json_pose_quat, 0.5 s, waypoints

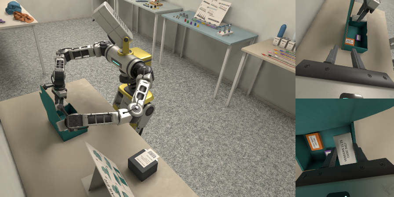R 482 -106 118, 18 0 -98, 4 -100 0, 49. L 554 181 209, -1 -76 -65, -100 1 0, 40. Base. Camera 829 1091 1030, -55 -59 -58, -76 64 7
{"right": {"position": [0.482, -0.106, 0.118], "rotation": [0.000, 0.996, 0.020, 0.089], "gripper": 0.049}, "left": {"position": [0.554, 0.181, 0.209], "rotation": [0.298, 0.637, -0.645, 0.297], "gripper": 0.040}, "base": [0.000, 0.000, 0.000]}

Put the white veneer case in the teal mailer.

{"right": {"position": [0.488, -0.083, 0.106], "rotation": [0.004, 0.996, -0.004, 0.088], "gripper": 0.046}}
